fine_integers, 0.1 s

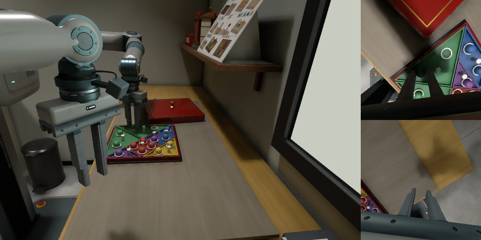R 470 -440 969, 0 0 -100, -64 -76 0, 31. L 500 51 846, 0 1 -100, 87 -49 0, 30. Base. Camera 597 -801 1247, 12 91 -40, 99 -12 4
46977,-44050,96891,29491,-10773,-57,3082,50038,5125,84562,-27098,-15773,-86,3037,0,0,0

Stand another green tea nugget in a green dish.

46982,-44041,96894,29493,-10773,-60,3082,50046,5114,84506,-27072,-15760,17,3862,2,-2,1
